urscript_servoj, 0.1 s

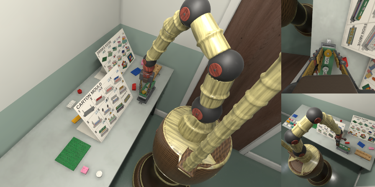R joints 22 8 44 104 0 23 -132, 438 -165 110, 0 0 -100, 94 34 0, 39. Torso joints 299. Base. Camera 79 556 993, 31 -58 -75, -81 -57 11
servoj([0.3865, 0.1483, 0.7748, 1.8174, 0.0000, 0.3998, -2.3030])
rq_move(179)
set_torso([0.299])
set_base([0.000, 0.000, 0.0000])

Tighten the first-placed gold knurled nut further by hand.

servoj([0.3864, 0.1452, 0.7757, 1.8197, 0.0002, 0.3957, -2.3023])
set_base([0.000, 0.000, -0.0001])
